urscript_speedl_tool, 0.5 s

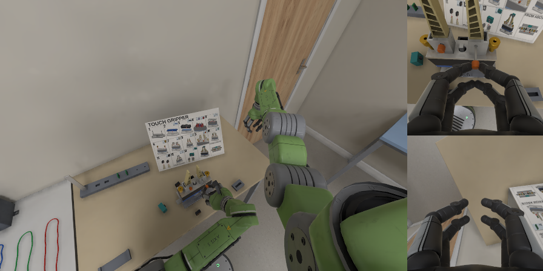R 279 620 623, 0 100 0, -98 0 -21, 22, tips 18 -19 146, 18 19 147, -18 19 146, -18 -19 146. L 26 702 290, -40 69 60, 83 0 55, 8, tips 18 12 147, 18 -12 147, -18 -6 145, -18 6 145. Base. Camera 822, 0 74 67, 100 0 0

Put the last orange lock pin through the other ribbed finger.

speedl(in_tool([0.000, 0.000, 0.000, 0.00, 0.00, 0.00]), a=5) # right
rq_move(211) # right
set_thumb([0.000, 0.000, 0.000]) # right
set_index([0.000, 0.000, 0.000]) # right
set_middle([0.000, 0.000, 0.000]) # right
set_ring([0.000, 0.000, 0.000]) # right
speedl(in_tool([0.035, 0.000, 0.036, 0.00, 0.00, 0.01]), a=5) # left
rq_move(255) # left
set_thumb([0.000, 0.000, 0.000]) # left
set_index([0.000, 0.000, 0.000]) # left
set_middle([0.000, 0.000, 0.000]) # left
set_ring([0.000, 0.000, 0.000]) # left
set_base([0.000, 0.000, 0.000])
